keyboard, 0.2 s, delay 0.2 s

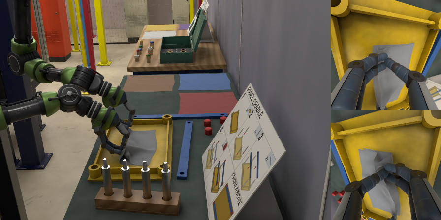R -173 611 1089, 36 93 -1, -93 36 3, 0, tips 0 -4 141, 12 7 144, -12 6 144. L -167 611 1278, 36 93 -1, 93 -36 -3, 0, tips 0 6 145, 12 -5 147, -12 -5 147. Base. Camera 668, -2 40 92, 100 4 0

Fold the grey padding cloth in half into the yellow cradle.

R> a3 f4 L> thumb 0 6 4 index 0 -5 3 middle 0 -5 3
